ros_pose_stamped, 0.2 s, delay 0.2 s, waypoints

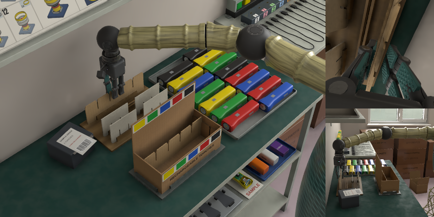R 962 117 894, -1 0 -100, 100 5 -1, 22. Base. Camera -190 893 2108, 54 -48 -69, -66 -75 -1
pose: {position: {x: 0.9622, y: 0.1174, z: 0.8939}, orientation: {x: -0.688, y: -0.726, z: 0.003, w: 0.001}}
gripper: {position: 0.0220}
base: {forward: 0.0000, left: 0.0000, turn_left: 0.000}

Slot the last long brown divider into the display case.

pose: {position: {x: 0.9621, y: 0.1168, z: 0.8941}, orientation: {x: -0.688, y: -0.726, z: 0.003, w: 0.001}}
gripper: {position: 0.0000}
base: {forward: 0.0000, left: 0.0000, turn_left: 0.001}
